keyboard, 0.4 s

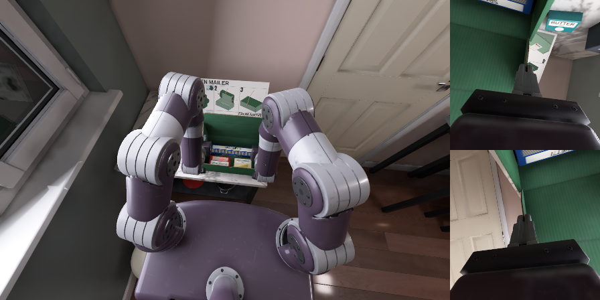R 166 682 430, 13 53 84, -99 -1 16, 3. L -99 681 462, 7 52 85, -100 1 7, 3. Base. Camera 1648, 0 86 51, 100 0 0

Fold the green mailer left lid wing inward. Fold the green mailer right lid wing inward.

R> a3 f30 s23 i15 l2 x3 L> a2 f30 s22 i15 l2 x3
